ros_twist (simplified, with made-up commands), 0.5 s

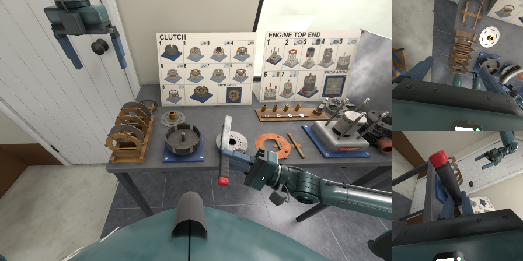R 356 -93 75, 43 90 7, 14 -14 98, 18. L 534 243 266, 0 0 -100, 0 -100 0, 110. Base. Camera 109 -2 434, 70 -2 -72, -3 -100 0

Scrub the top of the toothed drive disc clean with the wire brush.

right_twist: {linear: {x: 0.079, y: -0.025, z: -0.001}, angular: {x: 0.00, y: 0.00, z: 0.00}}
right_gripper: {position: 0.000}
left_twist: {linear: {x: 0.000, y: 0.000, z: 0.000}, angular: {x: 0.00, y: 0.00, z: 0.00}}
left_gripper: {position: 0.110}
cmd_vel: {linear: {x: 0.000, y: 0.000}, angular: {z: 0.000}}
